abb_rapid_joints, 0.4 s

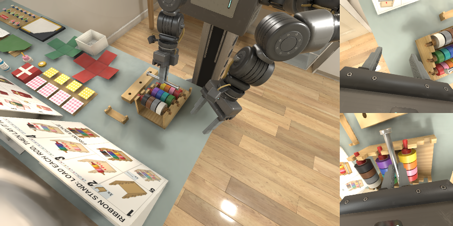R joints 107 0 -107 104 -69 -7 100, 515 15 927, 32 9 -94, -94 -5 -33, 11. L joints 112 40 -112 102 -56 1 -57, 624 243 982, 40 -23 -89, -50 -87 0, 66. Torso joints 680. Camera 903 304 1437, -45 -29 -84, -58 81 3
T_ROB_R: MoveAbsJ [107.4,0.2,-106.6,103.9,-69.2,-6.5,99.8], vmax, fine, tool0;
T_ROB_R: g_MoveTo 10.6;
T_ROB_L: MoveAbsJ [112.0,40.4,-112.0,101.7,-56.2,0.5,-57.3], vmax, fine, tool0;
T_ROB_L: g_MoveTo 66.2;
Set_torso [680.1];

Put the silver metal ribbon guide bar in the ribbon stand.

T_ROB_R: MoveAbsJ [105.2,-7.4,-108.0,111.0,-70.7,-12.6,113.5], vmax, fine, tool0;
T_ROB_R: g_MoveTo 0.0;
T_ROB_L: MoveAbsJ [112.0,40.4,-112.0,101.7,-56.2,0.5,-57.2], vmax, fine, tool0;
